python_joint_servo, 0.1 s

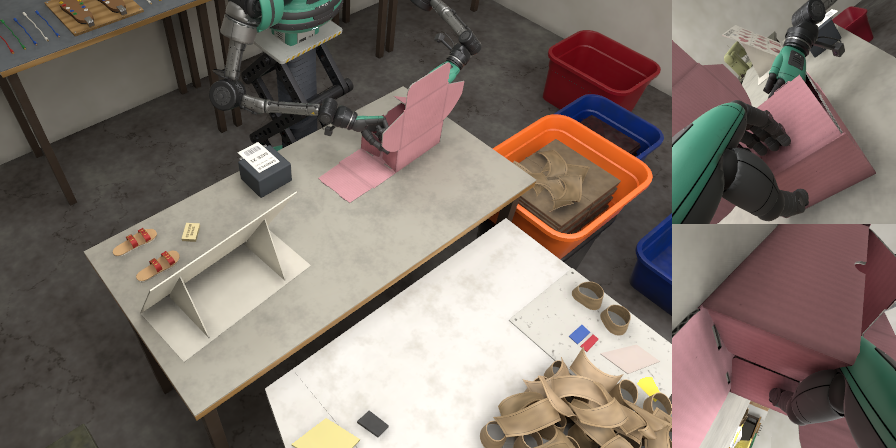R joints 6 32 -26 111 34 -26 -81, 524 -105 63, 91 -7 -42, 7 100 -2, 0, tips 16 40 124, 17 51 125, 6 45 62, -10 43 56, -22 42 51. L joints 49 44 -48 86 110 -69 -70, 488 110 114, -1 -32 -95, 0 95 -32, 51, tips 15 -13 125, 21 -77 125, 4 -80 125, -13 -82 122, -28 -83 109. Torso joints 286. Base. Camera 1416 -1198 1341, -47 45 -76, 69 72 1
right.servo_j([0.097, 0.551, -0.458, 1.938, 0.596, -0.457, -1.416])
right.gripper.move(0.000)
right.move_thumb(0.016, 0.040, 0.124)
right.move_index(0.017, 0.051, 0.125)
right.move_middle(0.006, 0.045, 0.062)
right.move_ring(-0.010, 0.043, 0.056)
right.move_little(-0.022, 0.042, 0.051)
left.servo_j([0.862, 0.767, -0.843, 1.493, 1.920, -1.203, -1.217])
left.gripper.move(0.051)
left.move_thumb(0.015, -0.013, 0.125)
left.move_index(0.021, -0.077, 0.125)
left.move_middle(0.004, -0.080, 0.125)
left.move_ring(-0.013, -0.082, 0.122)
left.move_little(-0.028, -0.083, 0.109)
torso.move(0.286)
base.move(0.000, 0.000, 0.000)

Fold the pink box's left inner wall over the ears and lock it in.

right.servo_j([0.082, 0.553, -0.472, 1.911, 0.586, -0.382, -1.446])
right.move_thumb(0.019, 0.069, 0.109)
right.move_index(0.024, 0.021, 0.108)
right.move_middle(0.006, 0.044, 0.063)
right.move_little(-0.021, 0.041, 0.051)
left.servo_j([0.919, 0.727, -0.923, 1.507, 1.803, -1.185, -1.117])
left.gripper.move(0.042)
left.move_thumb(0.016, -0.024, 0.124)
left.move_index(0.021, -0.073, 0.125)
left.move_middle(0.004, -0.077, 0.125)
left.move_ring(-0.013, -0.080, 0.122)
left.move_little(-0.028, -0.082, 0.109)
